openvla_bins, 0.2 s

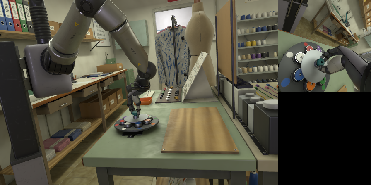R -16 81 845, 11 97 21, -55 -11 83, 17, tips 8 24 104, 20 54 105, 6 54 105, -8 34 49. Base. Camera 304, -11 -97 -20

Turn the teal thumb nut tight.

128 128 127 129 136 130 50 125 122 130 129 131 129 128 132 129 128 128 129 128 128 128
